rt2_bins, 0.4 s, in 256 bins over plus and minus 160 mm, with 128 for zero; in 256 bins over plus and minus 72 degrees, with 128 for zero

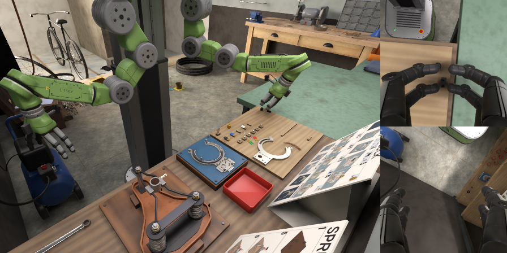R 69 -524 845, 0 0 -100, 87 50 0, 126, tips 18 -74 147, 18 74 147, -18 74 147, -18 -74 147. L 438 356 839, -35 -1 -94, -4 100 0, 13, tips 18 14 130, 18 -15 131, -18 -14 130, -18 14 131. Base. Camera 838 -564 1365, -59 57 -58, 69 72 1

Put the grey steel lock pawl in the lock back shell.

0 128 128 128 128 128 128 0 128 128 128 128 128 128 128 128 128 128 128 128 128 128 126 128 128 128 238 128 126 128 128 131 126 128 131 127 128 124 126 128 128 128
